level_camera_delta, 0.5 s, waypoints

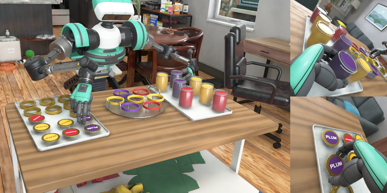R -213 554 1114, -1 100 -2, -11 -2 -99, 61, tips 15 8 125, 23 84 126, 6 83 125, -10 41 64, -21 39 58. L 201 520 1580, -85 24 -47, -48 0 88, 59, tips 13 -11 124, 21 -84 125, 4 -86 126, -12 -85 121, -28 -81 109. Base. Camera 580, 2 37 93, 100 -6 0

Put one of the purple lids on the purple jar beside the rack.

R500499500500500500497t500502500i500499500m500499500r500500500l500500500 L461433524499502500485t503459489i499523497m500514498r500506500l500500500
